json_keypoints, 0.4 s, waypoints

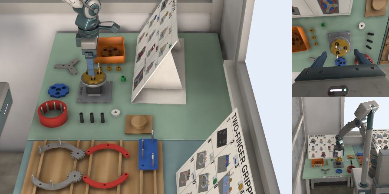R 431 325 128, 1 1 -100, 1 -100 -1, 90. Base. Camera 631 -1023 1104, -1 77 -64, 100 1 0
{"arm": {"points": [429.8, 323.9, 248.3, 430.5, 379.8, 128.6, 432.0, 269.5, 128.0]}, "base": [0.0, 0.0, 0.000]}

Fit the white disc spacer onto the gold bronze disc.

{"arm": {"points": [472.9, 267.7, 272.5, 474.0, 296.0, 152.6, 474.7, 240.9, 152.3]}, "base": [0.0, 0.1, 0.000]}
